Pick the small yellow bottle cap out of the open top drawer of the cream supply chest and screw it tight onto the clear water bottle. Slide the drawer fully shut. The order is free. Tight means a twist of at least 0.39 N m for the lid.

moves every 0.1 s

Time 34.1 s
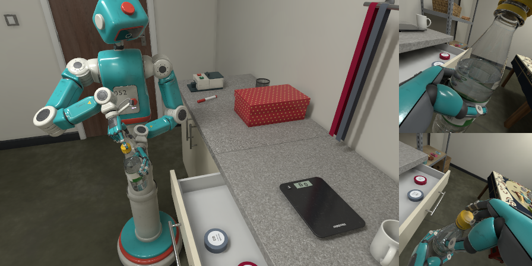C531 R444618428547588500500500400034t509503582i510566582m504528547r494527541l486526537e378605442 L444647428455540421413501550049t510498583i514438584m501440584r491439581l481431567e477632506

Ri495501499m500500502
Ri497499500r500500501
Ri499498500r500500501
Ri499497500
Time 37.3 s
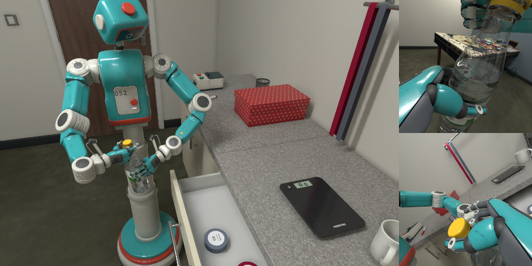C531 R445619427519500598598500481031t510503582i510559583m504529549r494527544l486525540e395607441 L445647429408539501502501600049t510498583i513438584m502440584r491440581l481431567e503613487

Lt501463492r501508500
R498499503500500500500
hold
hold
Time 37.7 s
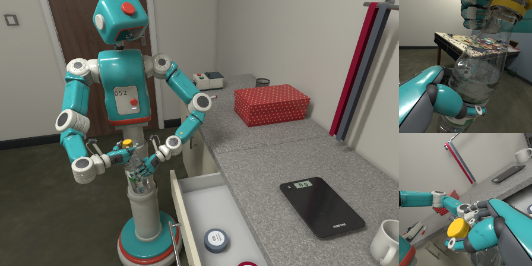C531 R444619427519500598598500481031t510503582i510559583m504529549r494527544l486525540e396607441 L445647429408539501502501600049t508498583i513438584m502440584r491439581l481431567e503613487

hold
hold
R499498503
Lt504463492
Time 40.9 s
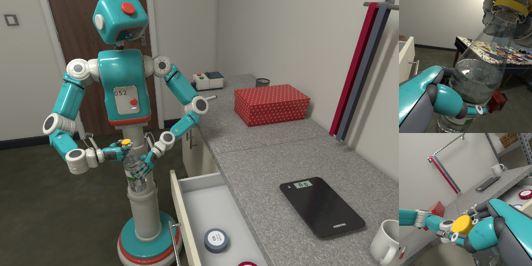C531 R443619429549500587587500451015t510511581i510542582m504532542r493527538l486526535e378615449 L444647430411536473471499596049t510498583i514439584m503440584r491439581l481431567e499620498

R498499502500518500500 L499499503500481501500
R498499502500519500500 L498499503500482500500
R498499502500519500500 L498499503501482500500t507463492i498514501
R498499502500518500500 L498499503501481500500
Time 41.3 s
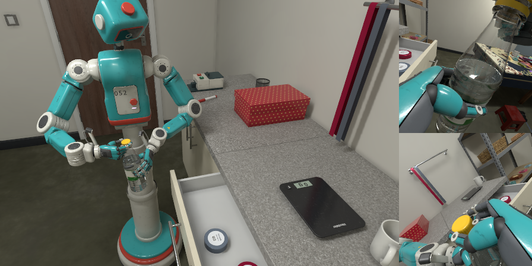C531 R443619429570500571571500430015t511511581i510542582m504532542r493528538l486527534e369617455 L443647430421536450446499584049t509498583i514438584m503440584r492439581l481431567e492626505

R498500502500518500500 L498500502500481500500
R499499502500518500500 L499500502500483501500
R499499502500512500500 L500499502501489501500
hold
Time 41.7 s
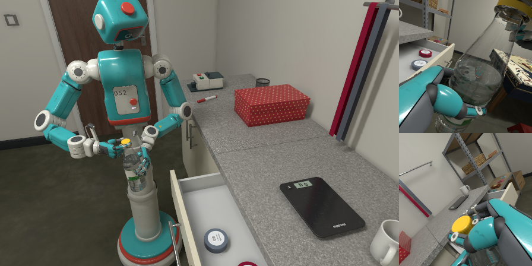C531 R443619429584500554554500416016t511511582i510542582m504532542r493528538l486527534e364618461 L443647430434536434429499570049t508498582i514438584m503440584r492439581l481431567e482631510

Lt509463492
hold
L500499501500498500500
R499499502500506500500 L499499502500494500500
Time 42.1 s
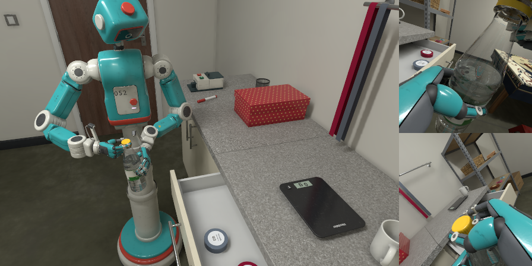C531 R443619429585500553553500415016t511511582i510542582m504532542r493528538l486527534e364618461 L443647430435536433428499569049t509498582i514438584m503440584r492439581l481431567e481631510

R499499502500512500500 L499499502500489501500t510462492r499508500e485504502
R499499503500514499500 L499499502500486501500
R499499502500514499500 L499499502500486500500
R499500502500514500500 L499500501501486500500
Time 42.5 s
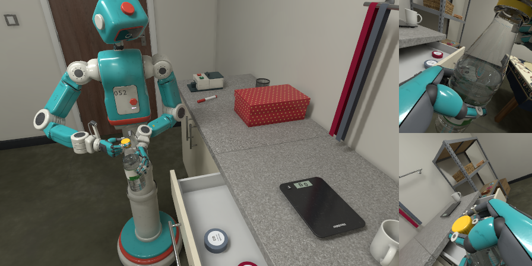C531 R443619429592500540540500408015t511511581i510541582m504532543r493528538l486527534e361618464 L443647430445536424419500558049t509499582i514439584m503441584r491439581l481431567e474633512

R500500502500514500500 L499500501501486501500
R500499502500510500500i507471479r500501499l500501500 L499499501500490501500t511461491m499514497r500507500
L500499501
hold
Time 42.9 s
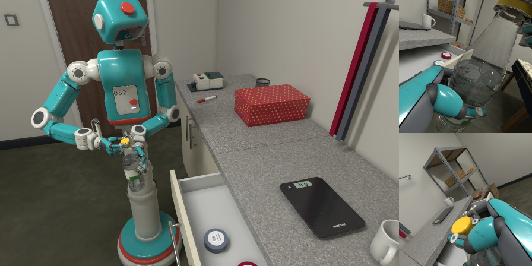C531 R443619429596500527527500404016t510509581i511539582m504532542r493528537l486527534e360617465 L442647430457536417411500546049t508499582i514439584m503441584r491440581l481431567e469633513

L501500501501498501500
hold
hold
Rt503530490i505478486m500499500
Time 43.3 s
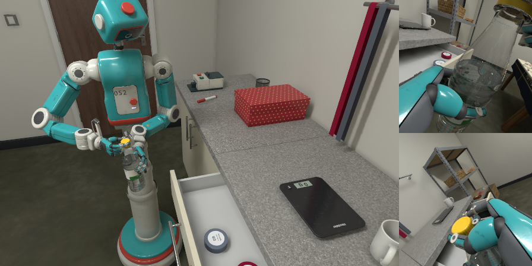C531 R443619429596500527527500404016t510509581i511538582m504532542r493528537l486527534e360617465 L443647430456536417411500547049t509499582i514439584m503441584r491440581l481431567e469633513

Rt501511499i502492497
Rt500499500i500501500m500500501 Lt513461491
Rt500497500i500503500
Rt500496499i499504499
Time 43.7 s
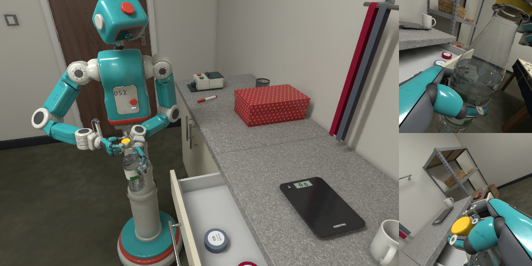C531 R443619429596500526526500404020t510507581i510543583m504532543r493528537l486527534e360617465 L443647430457536417411500546049t511499583i513439584m503441584r491440581l481431567e468633513

Rt500487500i499519500m500498502r500498502l500500501
Rt500492500i500521498m500497504r500499502l500499504
Rt500497501i501519498m500498504r500499504l500499502 Lt506461491m500514498
R499500501i501508498m500498504r500500504 Lt500462492m501513498r501506500
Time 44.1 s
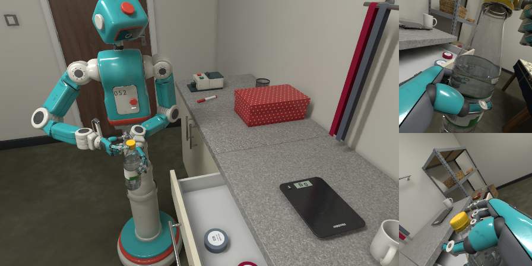C531 R443619429597500525525500403038t510498582i510562582m504530546r494527539l486527536e359617465 L443647430458536417411499545048t520498582i512438584m502442584r491442581l481431567e468633513

R494499501i500499500r500500502l500499502 Lt496463492i502516501
R487498501i500495501r500500501 L501498501t495463492
R475496499i500495501r500500501 L507497501500499501500
R463493495t500495500i500502501e484494518 L515495501500498501500t496463492
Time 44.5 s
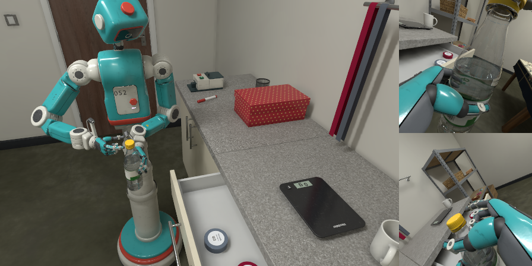C531 R438619428597500525525500403036t510500582i510563582m504528549r494527542l486526538e356617469 L443647430458536417411499545048t515498583i512438584m502441584r491441581l481431567e469633513

R456489488500501500500t500492499i500507500r500500501l501500501e482489515 L527492500501496502500
R454485482500503500500r500500501e484486510 L538488500501493503500t498463492m501515497
R458482479499504500500e488488506 L546485500501490502500e523496501
R464481479499505500500e493492502 L549483501501488501500e521495500
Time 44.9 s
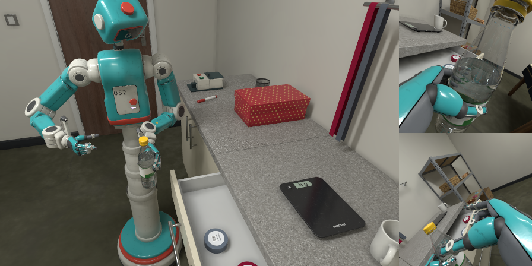C531 R417613421598500522522500402046t510492581i510568582m504528549r494527543l486526539e349612475 L459643429465536413407495536048t510498583i513439584m502440584r491440581l481431567e476632514

R475485485500504500500e496494500 L549483502500485501500e517496501
R485490491500503500500e497495498 L549484504500483500500e513496500
Re499498498 L550485505500482500500e511496499
R499498500 L550486506500482500500e511496499
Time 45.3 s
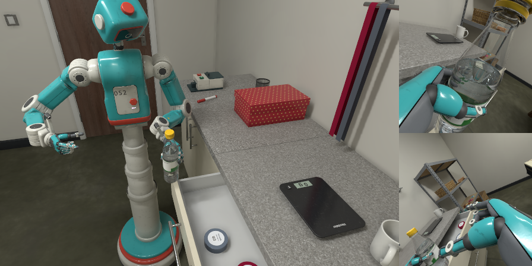C531 R410609416598500518518500402046t510492581i510568582m504528549r494527543l486526539e348610475 L477637430483536408401494516048t509498583i513439584m502440584r491439581l481431567e483630515

L550488507500482500500e511496498
L551489508500483500500e512496497
L551489509500483499500e513495497
L550490510500484499500e513494497
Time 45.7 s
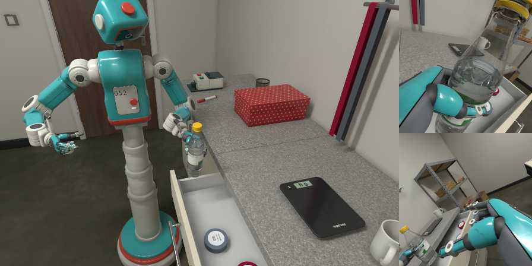C531 R410609415598500517517500402046t510492581i510568582m504528549r494527543l486526539e348610475 L502632433509536407401495488048t509498583i513439584m502440584r491439581l481431567e488628514

L550490511500485500500e514493498
L550491512500486500500e515492498
L550491513500487500500e515491499
L550492514500488500500e515490499
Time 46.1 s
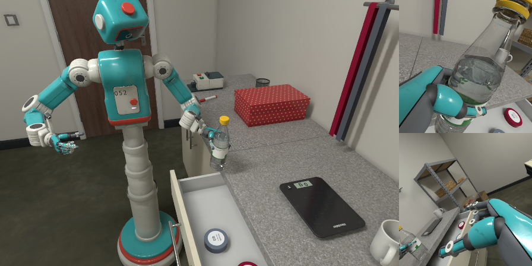C531 R410609415598500517518500402046t510492581i510568582m504528549r494527543l486526539e348610475 L524628437528536411405495468048t509498583i513439584m502440584r491439581l481431567e494624514

L550492515500489500500e515489500
L549492516500490500500e515489499
L549493517500491500500e515488499
L549494518501492499500e514487499
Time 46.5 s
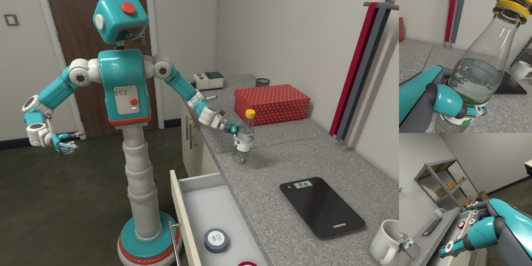C531 R410609416598500518518500402046t510492581i510568582m504528549r494527543l486526539e348610475 L546626443541536416411494455048t509498583i513439584m502440584r491439581l481431567e501619515

L548494519501493499500e514487498
L548495520500493500500t504463492i500514501r501508500e513487496
L548497521500493500500e513487493
L546500521500493500500e512487490
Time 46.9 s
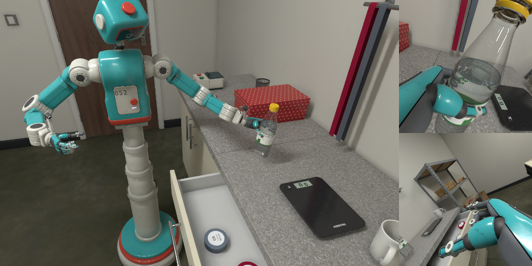C531 R410609416598500517517500402046t510492581i510568582m504528549r494527543l486526539e348610475 L568624451549536421416495446048t509498583i513438584m502440584r491439581l481431567e506614514

L542504518500494499500e510489485
L536508514500496499500
L526514506
L515518499501499500500
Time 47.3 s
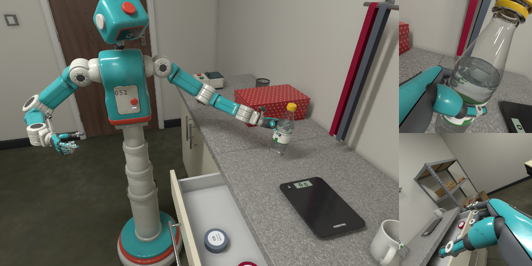C531 R410609416598500518518500402046t510492581i510568582m504528549r494527543l486526539e348610475 L584628457554535424420495441049t510498583i513438584m502440584r491439581l481431567e509610506

L506516497
L500510498
L497505500
L497502502t501471496i501511501m501512498r500506500
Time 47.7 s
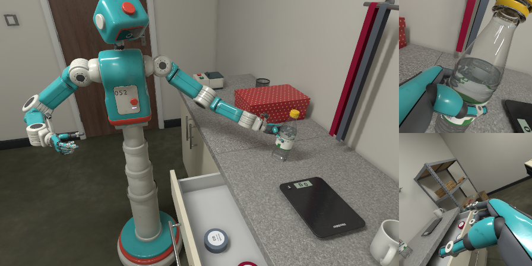C531 R410609416598500517517500402046t510492581i510568582m504528549r494527543l486526539e348610475 L586633456554536424420495440049t511498583i513438584m502440584r491439581l481431567e509610500

Lt499490501i500504501m500504500r500502500
L499501500t498501500i499499500m499499500r500499500l500499499
Lt498502500i499497499m499497500r500496500l500497498
Lt498502500i499497498m499495500l500495496
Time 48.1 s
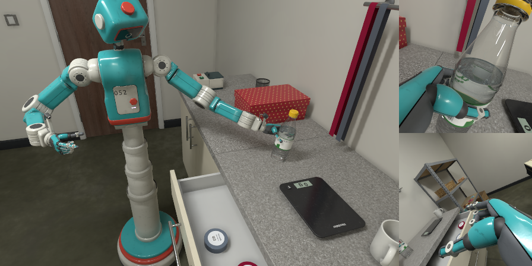C531 R410609416598500517517500402046t510492581i510568582m504528549r494527543l486526539e348610475 L586633456554536424420496440057t511503582i513434583m502439584r491438581l481430566e509610500

Lt499510497i500482490m500483495r500483494l499489490
Lt500516492i500482489m501483493l499492493
Lt498515490i500481485r500489496l500496496
Lt499512491i501496496r500494497l501501502
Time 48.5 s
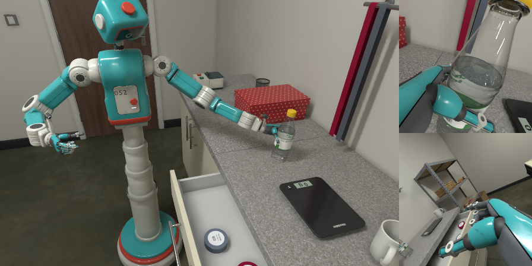C531 R410609415598500517517500402046t510492581i510568582m504528549r494527543l486526539e348610475 L586634456554536424420495440063t510519576i513417574m503422578r491422576l480420558e509610500

Lt497506494i501503502
Lt499502497m500499499
Lt500500499
hold
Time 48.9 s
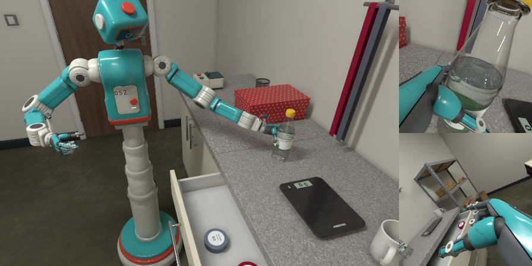C531 R410609416598500517517500402046t510492581i510568582m504528549r494527543l486526539e348610475 L586634456554536424420495440063t508524570i514420575m503420577r491420574l481422560e509610500

Lt500499500
hold
Lt501500500
hold
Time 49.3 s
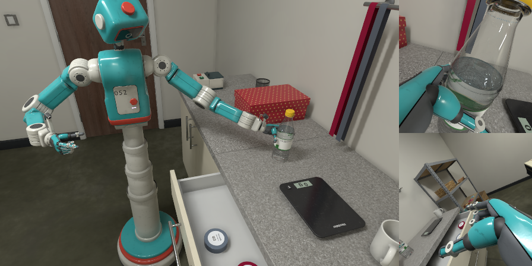C531 R410609416598500517517500402046t510492581i510568582m504528549r494527543l486526539e348610475 L586634456554536424420495440063t509524570i514420576m503420577r491419574l481422560e509610500

hold
Lt501500500
hold
hold
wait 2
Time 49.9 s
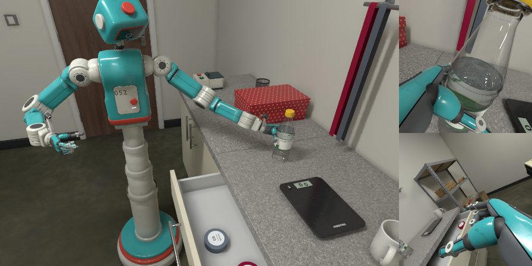C531 R410609416598500517517500402046t510492581i510568582m504528549r494527543l486526539e348610475 L586634456554536424420495440063t510524569i514420576m503420577r491419574l481422560e509610500

hold
hold
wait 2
Lt501500501
hold
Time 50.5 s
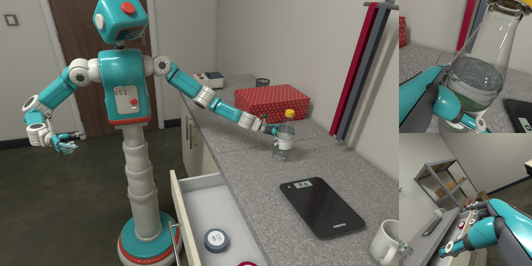C531 R410609416598500517517500402046t510492581i510568582m504528549r494527543l486526539e348610475 L586634456554536424420495440063t510524570i514420576m503420577r491419574l481422560e509610500

Lt500500501
Lt499500500
hold
hold
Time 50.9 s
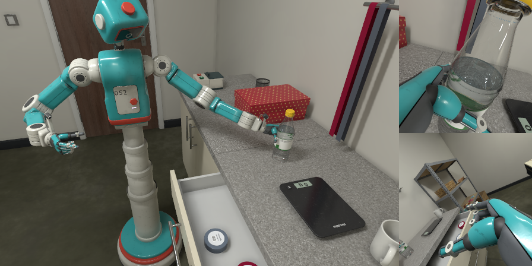C531 R410609416598500517517500402046t510492581i510568582m504528549r494527543l486526539e348610475 L586634456554536424420495440063t509524570i514420576m503420577r491419574l481422560e509610500

hold
hold
hold
hold
hold
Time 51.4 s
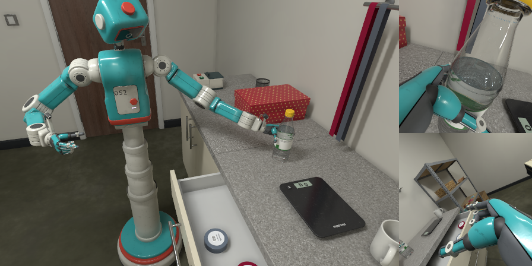C531 R410609416598500517517500402046t510492581i510568582m504528549r494527543l486526539e348610475 L586634456554536424420495440063t509524570i514420576m503420577r491419574l481422560e509610500

hold
hold
hold
hold
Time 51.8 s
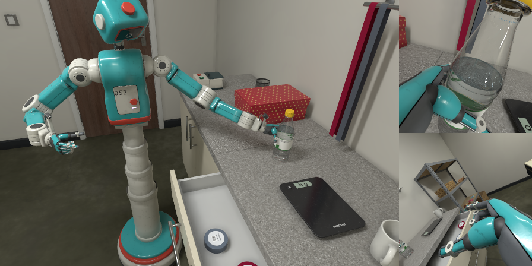C531 R410609416598500517517500402046t510492581i510568582m504528549r494527543l486526539e348610475 L586634456554536424420495440063t509524570i514420576m503420577r491419574l481422560e509610500

hold
hold
hold
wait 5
Lt500499502i500502501m500501500r500503502l500503502
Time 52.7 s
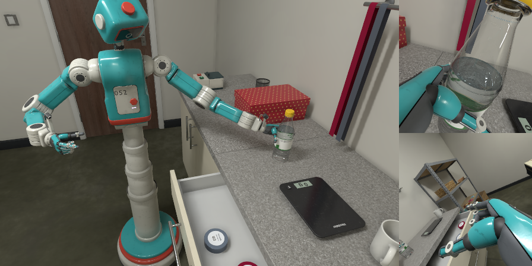C531 R410609416598500517517500402046t510492581i510568582m504528549r494527543l486526539e348610475 L586634456554536424420495440063t509524570i514420576m503420577r491419574l481422560e509610500

L498499503t501495504i500504502m500502501r500506504l500505504
L496498506
L492498511t501497502i499500500m500499500r500501500l499500500
L488497515t501502498i500493495m500494496r500493495l499494494
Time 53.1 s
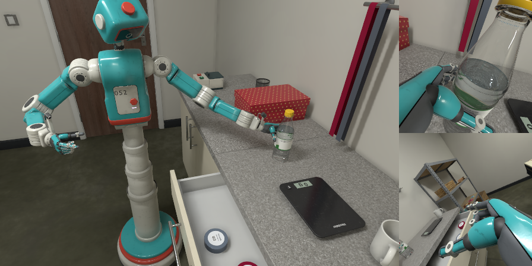C531 R410609415598500518518500402046t510492581i510568582m504528549r494527543l486526539e348610475 L584633458554536424420495440063t510520574i514424578m503421577r491425578l481427564e508612504

L485495519t500505496i500489493m500491494r500488491l499492492
L483492522i500491493l499493493
L482490524i500495496r500494495
L482490523l500498498
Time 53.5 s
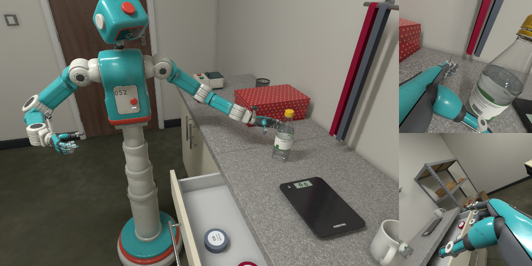C531 R410609416598500518518500402046t510492581i510568582m504528549r494527543l486526539e348610475 L577630468554536424420495440063t510525570i514413570m503413572r491413569l480418555e506613518

L486492518m500499499l500499498
L491494512
L496496506l500499499
Ll500500501
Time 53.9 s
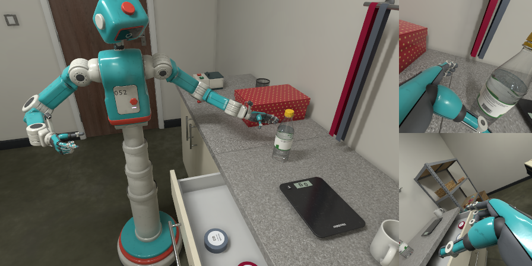C531 R410609416598500518518500402046t510492581i510568582m504528549r494527543l486526539e348610474 L574628472554536424420495440063t510525570i514413570m503412571r491412568l479417554e503613525

L499499500l500500501
Ll500500501
hold
Ll500499499
R499500501
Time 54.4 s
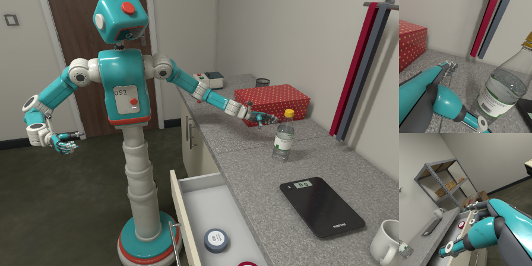C531 R410609416598500518518500402046t510492581i510568582m504528549r494527543l486526539e348610474 L574628472554536424420495440063t510525570i514413570m503412571r491412568l480417555e503613525

R499500500
R499500500
hold
hold
L492502500501501503500t500498502i500505504m500505504r500505504l501504505
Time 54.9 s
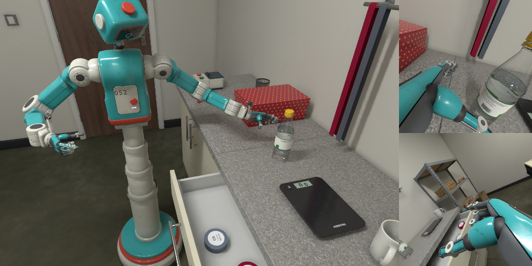C531 R410609415598500518518500402046t510492581i510568582m504528549r494527543l486526539e348610474 L574628472554536424420495440063t510525570i514413570m503412571r491412568l479417554e503613525

L483504498502503506500t500496503
L470507495504505511500t500496503m500505504l501504505
L458510492507506516500t500497502i500504503m500505503r500504503l501504504
L448512491510507519500i500504503m500505503r500504503l501504504
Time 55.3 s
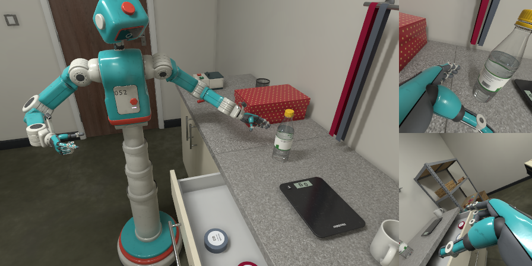C531 R410609415598500518518500402046t510492581i510568582m504528549r494527543l486526539e348610474 L562632469543549424418486445063t510521573i514418574m503418575r491417572l481421559e502612529

L444513491511507520500t500498501i500504503m500505503r500504503l501504504e500495508
L443512491511507519500t500498502i500505503m500505503r500505503l500504504e502495504
L442511493512507519500t500497502i500505503m500505503r500505503l500504503e503498499
L442511494512507518500t500498502i500505503m500504503r500505503l500506504e503501495
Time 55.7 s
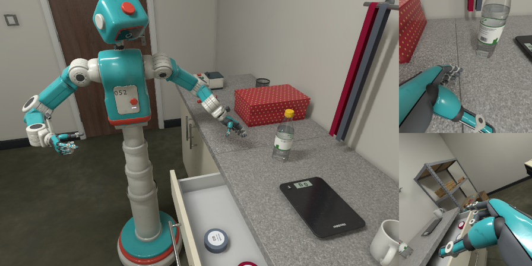C531 R410609415598500518518500402046t510492581i510568582m504528549r494527543l486526539e348610474 L537638466519570431419472449063t510518575i514424578m503424579r491423576l481426564e502611531

L442510495512507516500t500498502i500504503m500504503r500504503l500507505e503503491
L443509496511507515500t500497502i500504503m500505503r500504503l500504503e502506488
L444509497510507514500t500496502i500506503m500506502r500505502l500503502e500509485
L445508496508507512500t500495503i500507502m500506501r500506501l500502501e498513482
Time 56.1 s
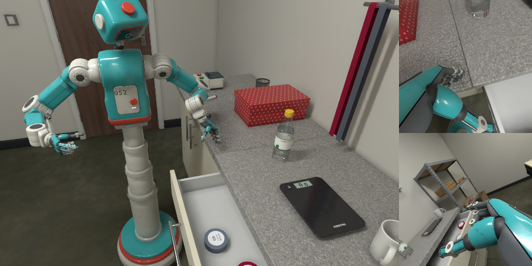C531 R410609415598500517517500402046t510492581i510568582m504528549r494527543l486526539e348610474 L512642464495582443421462452063t510515578i514429581m503430583r491428580l481432568e502613527

L445507495507507511500t500495502i500506501m500505500r500506500l500503502e494517478
L445506494507508510500t500494503i500505500m500505500r500506500l500503502
L446506492506510508500t500493503i500505500m500505500r500506500l500501501
L448508487505510504500t500495502i500506500m500505500r500506500l501503501e491514464
